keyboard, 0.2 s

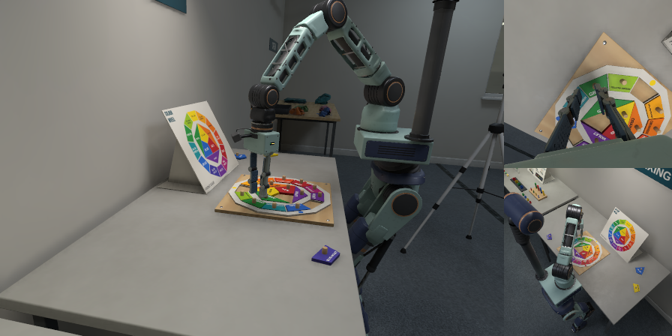R 34 352 935, -1 100 0, -65 0 76, 32. Base. Camera 427, 1 29 96, 100 -4 0

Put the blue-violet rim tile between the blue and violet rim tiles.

> d21 r5 s36 e12
